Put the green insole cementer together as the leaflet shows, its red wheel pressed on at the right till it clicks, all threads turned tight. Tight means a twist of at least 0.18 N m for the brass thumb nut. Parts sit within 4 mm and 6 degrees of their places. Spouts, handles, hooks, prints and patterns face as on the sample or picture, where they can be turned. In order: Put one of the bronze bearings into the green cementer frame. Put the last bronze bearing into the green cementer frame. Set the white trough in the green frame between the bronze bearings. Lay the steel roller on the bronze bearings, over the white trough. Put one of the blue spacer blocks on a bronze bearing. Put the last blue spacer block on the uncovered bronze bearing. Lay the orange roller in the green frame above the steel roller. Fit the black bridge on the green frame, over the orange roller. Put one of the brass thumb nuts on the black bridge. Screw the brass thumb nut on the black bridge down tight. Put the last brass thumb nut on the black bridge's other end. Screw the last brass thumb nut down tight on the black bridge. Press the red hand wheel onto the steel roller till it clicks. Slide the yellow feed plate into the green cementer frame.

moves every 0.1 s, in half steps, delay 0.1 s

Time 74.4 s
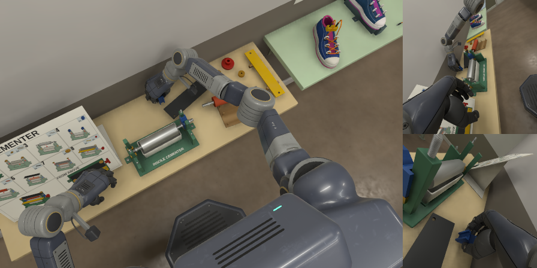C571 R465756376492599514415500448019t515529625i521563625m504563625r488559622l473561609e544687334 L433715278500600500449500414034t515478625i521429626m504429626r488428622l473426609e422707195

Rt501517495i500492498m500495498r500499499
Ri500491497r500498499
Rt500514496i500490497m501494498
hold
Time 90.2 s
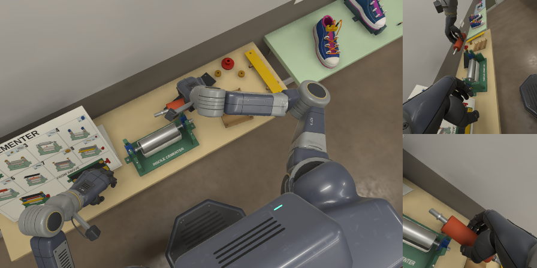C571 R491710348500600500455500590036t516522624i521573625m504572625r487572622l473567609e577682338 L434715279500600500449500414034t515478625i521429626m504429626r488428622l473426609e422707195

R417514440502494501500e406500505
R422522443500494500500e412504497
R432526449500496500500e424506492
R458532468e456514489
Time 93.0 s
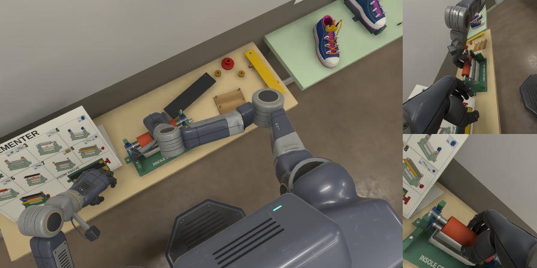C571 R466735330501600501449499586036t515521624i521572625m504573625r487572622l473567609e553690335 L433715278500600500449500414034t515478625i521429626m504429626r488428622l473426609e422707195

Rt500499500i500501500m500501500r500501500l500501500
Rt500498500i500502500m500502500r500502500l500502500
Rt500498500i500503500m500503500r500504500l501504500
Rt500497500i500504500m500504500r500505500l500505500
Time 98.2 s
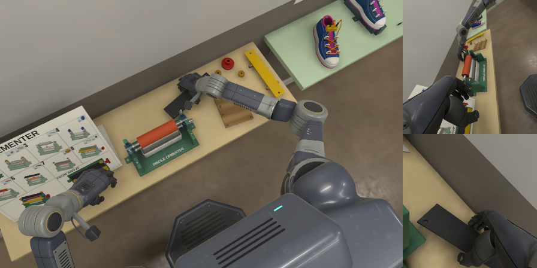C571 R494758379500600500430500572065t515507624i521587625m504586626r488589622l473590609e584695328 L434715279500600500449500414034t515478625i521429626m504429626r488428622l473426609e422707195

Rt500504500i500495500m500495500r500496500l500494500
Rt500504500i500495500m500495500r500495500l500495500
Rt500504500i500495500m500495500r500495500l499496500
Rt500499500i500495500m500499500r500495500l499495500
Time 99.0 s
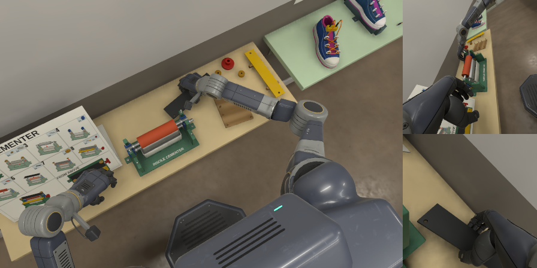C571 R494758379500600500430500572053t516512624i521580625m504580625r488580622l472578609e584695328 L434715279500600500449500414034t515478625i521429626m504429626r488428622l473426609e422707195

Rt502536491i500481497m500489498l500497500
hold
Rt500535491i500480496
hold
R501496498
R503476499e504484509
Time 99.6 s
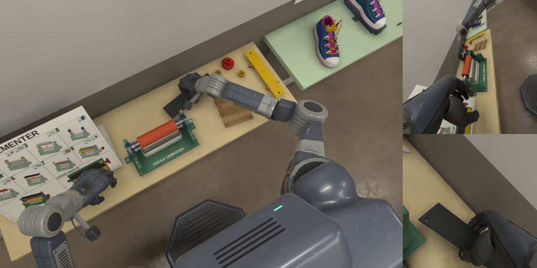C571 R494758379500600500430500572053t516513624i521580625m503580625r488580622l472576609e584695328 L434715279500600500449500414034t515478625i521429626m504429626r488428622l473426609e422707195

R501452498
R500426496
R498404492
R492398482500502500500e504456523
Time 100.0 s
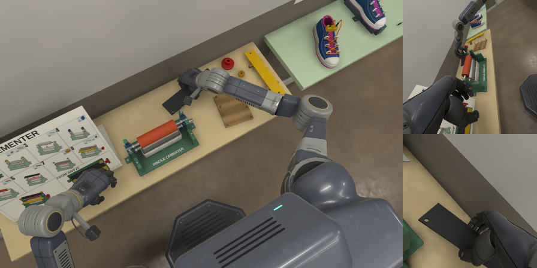C571 R494746379500600500431500572053t516513624i521580625m503580625r488580622l472576609e586691330 L434715279500600500449500414034t515478625i521429626m504429626r488428622l473426609e422707195

R485404469500504500500t499535492m501489498e496458523
R473416453500506500500e484468521
R465428439500510500500e472472521
R457440428500512500500
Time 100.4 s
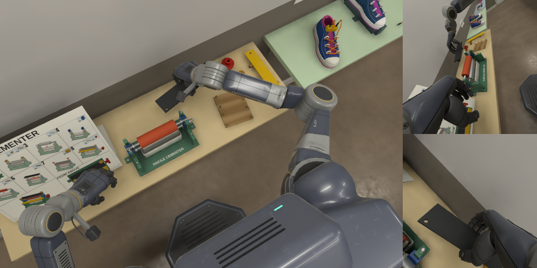C571 R489724369500600501434499576053t515512624i521580625m504580625r488580622l472576609e584681336 L434715279500600500449500414034t515478625i521429626m504429626r488428622l473426609e422707195

R455454420498512499500
R453464417500512500500
R452474414500512500500e430488516
R450482413500512500500e424490513
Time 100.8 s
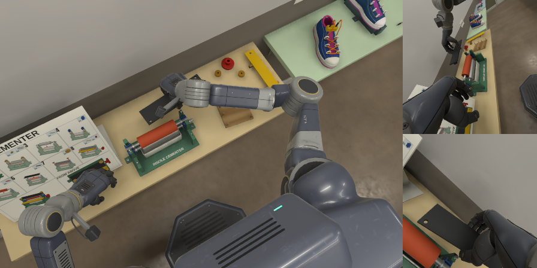C571 R478716351500600500442500581053t514512624i521580625m504580625r488580622l472576609e571679340 L434715279500600500449500414034t515478625i521429626m504429626r488428622l473426609e422707195

R452488414500512500500e415494505
R453498415500512500500e414500498
R459506425500512500500e420504492
R476522452e453514490
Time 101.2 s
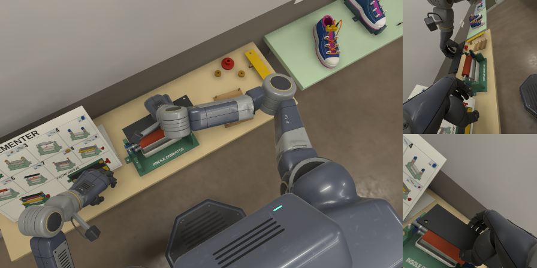C571 R467716333500600501450499587053t514512624i521580625m504580625r488580622l472576609e552679340 L433715278500600500449500414034t515478625i521429626m504429626r488428622l473426609e422707195

R492530482498502499500e485512494
R502520497
hold
hold
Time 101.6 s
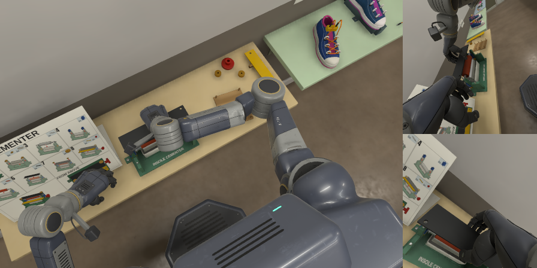C571 R466720331500600500451500587053t514512624i521580625m504580625r488580622l472576609e550681339 L434715279500600500449500414034t515478625i521429626m504429626r488428622l473426609e422707195

R501498498
hold
hold
hold
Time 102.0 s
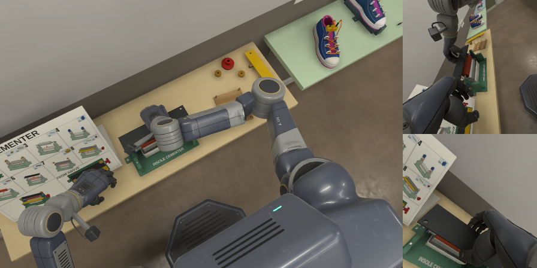C571 R466720331500600500451500587053t514512624i521580625m504580625r488580622l472576609e550681339 L433715279500600500449500414034t515478625i521429626m504429626r488428622l473426609e422707195

hold
Rt502536491i500481497
R504498500
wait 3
R503500499
R503504499
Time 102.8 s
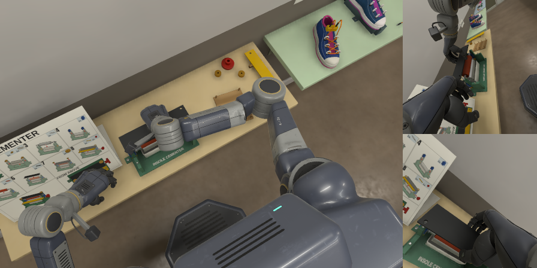C571 R466720331500600500451500587053t515512624i521580625m504580625r488580622l472576609e551681339 L433715279500600500449500414034t515478625i521429626m504429626r488428622l473426609e422707195

R503508499499500502500
R503508499
R503506499500500500500
R503506499
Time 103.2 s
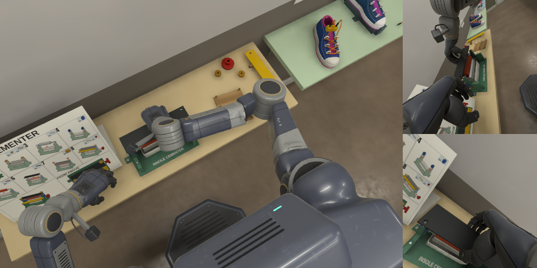C571 R466723331500600500451500587053t515512624i521580625m504580625r488580622l472576609e551682338 L433715279500600500449500414034t515478625i521429626m504429626r488428622l473426609e422707195

R501508498
R503508499
R503508499
R503508499
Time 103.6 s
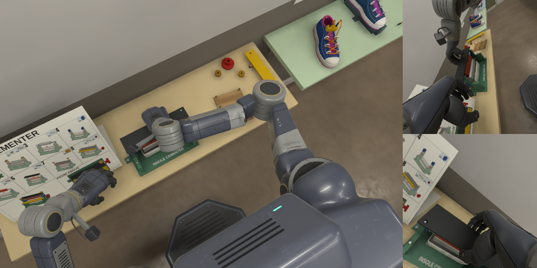C571 R466725331500600500451500587053t515512624i521580625m504580625r488580622l472576609e552683338 L433715278500600500449500414034t515478625i521429626m504429626r488428622l473426609e422707195

R503508499
R503508499
R501508498
R502506497
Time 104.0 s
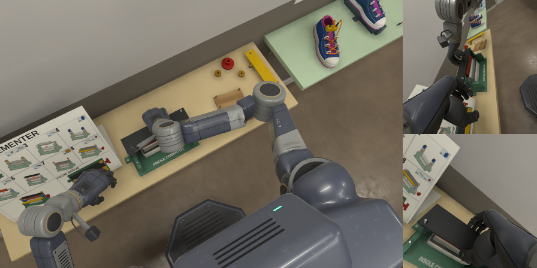C571 R466727331500600500451500587053t515512624i521580625m504580625r488580622l472576609e552685337 L433715278500600500449500414034t515478625i521429626m504429626r488428622l473426609e422707195

R504504497
hold
R503500499t501519497i500490499m500494499r500497500
Rt499500500i500499500m500499500r500499500
Rt500499500i500502500m500502500r500502500l500502500
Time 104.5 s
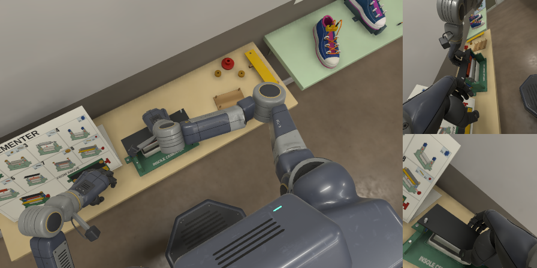C571 R466728331500600500451500587053t515512624i521580625m504580625r488580622l472576609e552685337 L433715278500600500449500414034t515478625i521429626m504429626r488428622l473426609e422707195

Rt500498500i500503500m500503500r500503500l500503500
Rt500498500i500504500m500504500r500505500l500505500
Rt500493500i500507500m500507500r500508500l500511500
Rt500493500i500507500m500507500r500507500l501511500
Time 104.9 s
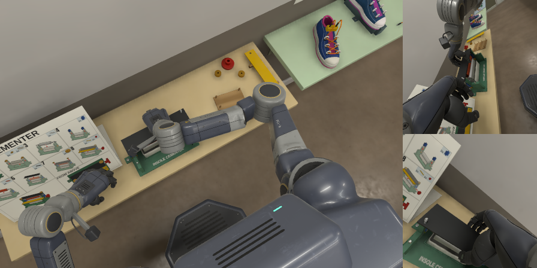C571 R466728331500600500451500587059t515509624i521583625m504583626r488583622l472579609e552685337 L433715278500600500449500414034t515478625i521429626m504429626r488428622l473426609e422707195

Rt500496500
hold
Rt500501500l499502499
hold
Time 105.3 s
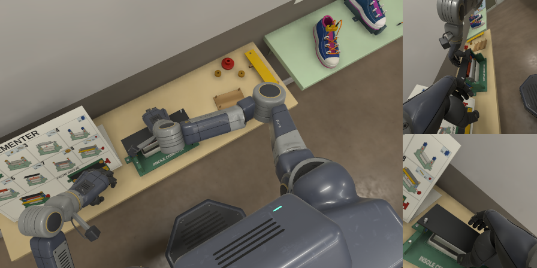C571 R466728331500600500451500587072t515503624i521590625m504590626r488590622l473590609e552685337 L433715278500600500449500414034t515478625i521429626m504429626r488428622l473426609e422707195

hold
Ri500501500
Rt500497500i500505500m500502500r500493499l500502500
Rt500491500i501508500m501508500r500471490l502484501
Rt501486499i502513499m502513500r502453467l506457489
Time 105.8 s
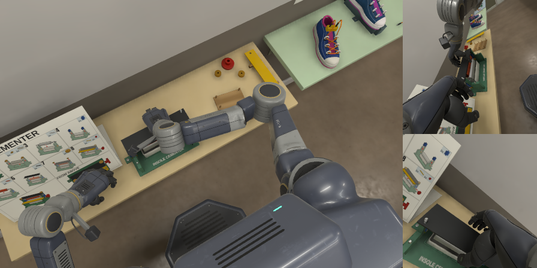C571 R466728331500600500451500587075t514502624i522593625m504591626r488585621l473589609e552685337 L433715278500600500449500414034t515478625i521429626m504429626r488428622l473426609e422707195

Rt501488499i502508500m502513500r502461453l506450464
Ri501506499r503467452l502471452
Ri500503499r503473456l500493467
Rm500502500r501496482l499504486
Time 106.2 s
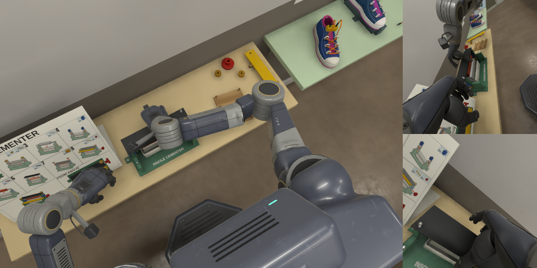C571 R465729332500600499450501587096t515489623i523603625m506605626r489542575l479537568e552685337 L433715279500600499449500414034t515478625i521429626m504429626r488428622l473426609e422707195

Rl501500497
Rl501500498
R497500505t499506501i501499500m500497499l500500498
R501482503t499515501i501491500m500489499
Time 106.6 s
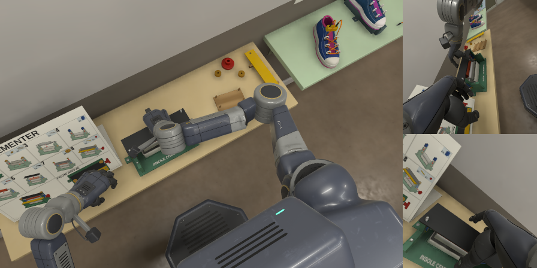C571 R466728330500600500451500587096t516488623i523602625m506607626r490541566l479538562e552685337 L434714278500600500449500414034t515478625i521429626m504429626r488428622l473426609e422707195

R510460503t500515501i501491500m500489500r500500501e501478510
R533462523500498500500t500512500i500493499m500487500e534480512
R559478551500496500500t500512500i500492499m500487500e575490509
R574492568500496500500t500514500i500490500m500488500e597496503
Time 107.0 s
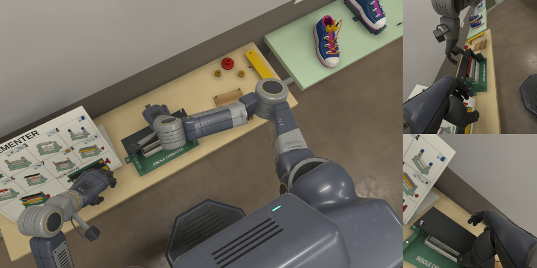C571 R469722333500600500450500587074t515504624i524592626m506594625r490540566l478539560e555682339 L433715278500600500449500414034t515478625i521429626m504429626r488428622l473426609e422707195

R578502573500496500500t500513500i500489500m500488500e601500494
R578506570500496500500t500509500i500489500m500488500e599500486
R577506568500494500500t500502500i500490500m500495500e594500479
R577508568500494500500t500502500i500495500m500495500e588500473
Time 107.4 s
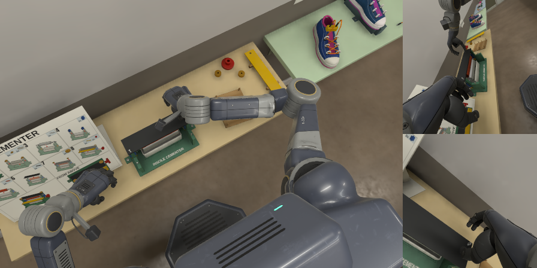C571 R487722351500600499447501585042t515520625i524577626m506576625r490540566l478539560e582681336 L434715279500600500449500414034t515478625i521429626m504429626r488428622l473426609e422707195

R577514568500494500500m500498500l501500499e578498470
R577518568502494501500t501511498i499495499m500493499r500500498l501500498e570498468
R577520568502494501500t500502500i500497500m500499500r500500499l501500500e562500466
R575522567500494500500t500498500i500499500r500499500e552502467
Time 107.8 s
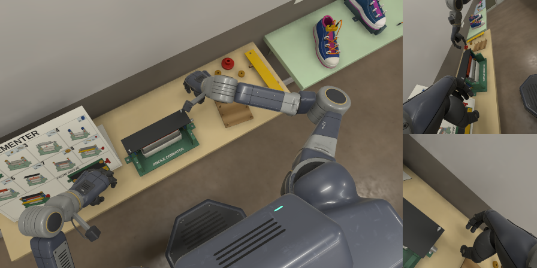C571 R504726367500600500443500582031t516525624i523571625m506571625r490540565l479539559e599681329 L434715279500600500449500414034t515478625i521429626m504429626r488428622l473426609e422707195

R574526564500494500500i500502500r500500501l500500501e544500470
R575532562500492500500e538498473
R575534562500492500500i500501500e529500477
R575532562503492499500e522502480
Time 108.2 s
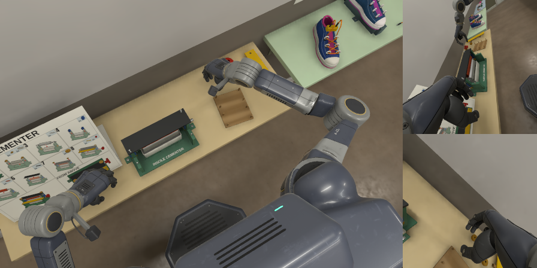C571 R519731380500600499439501579037t515521624i523572625m506573625r490540566l479539560e606681324 L434715279500600500449500414034t515478625i521429626m504429626r488428622l473426609e422707195

R576534561503492499500e515504485
R576534561500492500500
R574534561500492500500
R569536557503492499500
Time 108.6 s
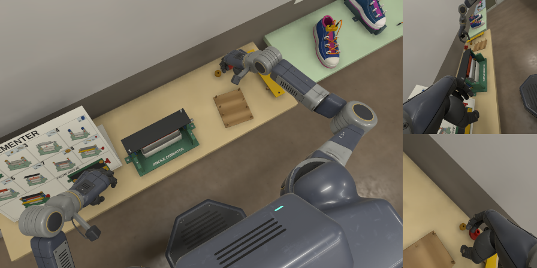C571 R538740396500600499434500575037t515521624i523573625m506573625r490540566l479539560e609683320 L434715279500600500449500414034t515478625i521429626m504429626r488428622l473426609e422707195

R560540549503492499500
R540542531
R518540512e485514506
R505526503
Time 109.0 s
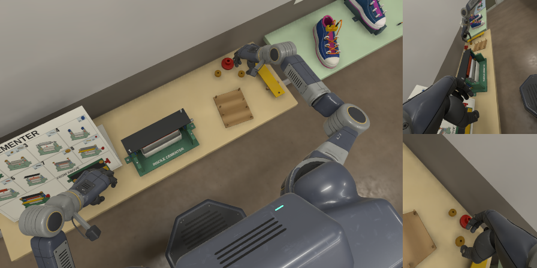C571 R549750405500600500431500572037t515521624i523573625m506573625r490540566l479539560e606687321 L434715279500600500449500414034t515478625i521429626m504429626r488428622l473426609e422707195

hold
hold
hold
hold
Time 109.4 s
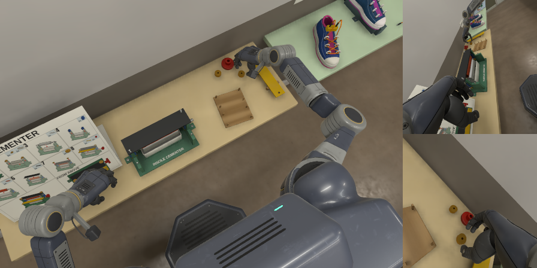C571 R549752405500600500431500572037t515521624i523573625m506573625r490540566l479539560e605688321 L434715279500600500449500414034t515478625i521429626m504429626r488428622l473426609e422707195

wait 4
R497498496
hold
hold
R499498497
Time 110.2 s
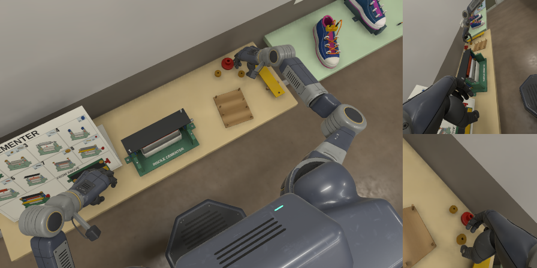C571 R549752405500600500431500572037t515521624i523573625m506573625r490540566l479539560e605688321 L434715279500600500449500414034t515478625i521429626m504429626r488428622l473426609e422707195

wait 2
R500508500500498500500
R499518502
R497524501
R498526499
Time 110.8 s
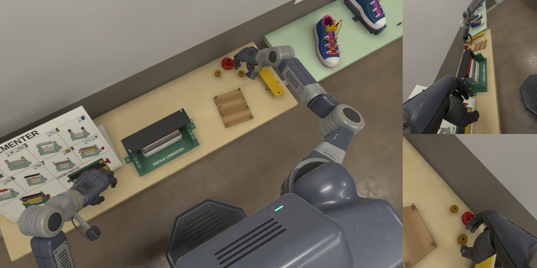C571 R549754406500600500430500571037t515521624i523573625m506573625r490540566l479539560e604689321 L434715279500600500449500414034t515478625i521429626m504429626r488428622l473426609e422707195

R499524497
R501518498
R501510498500500500500
hold
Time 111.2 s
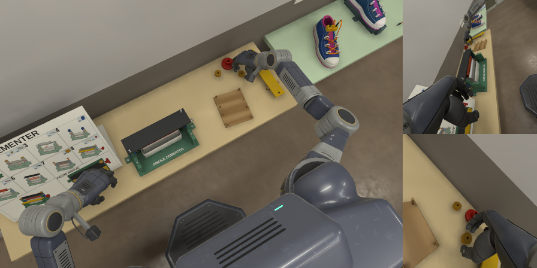C571 R548760406500600500430500571037t515521624i523573625m506573625r490540566l479539560e602692321 L434715279500600500449500414034t515478625i521429626m504429626r488428622l473426609e422707195

hold
Rt500502500i500498500m500498500
Rt500505500i500495500m500495500
Ri500495500
Rt500504500i500495500m500495500
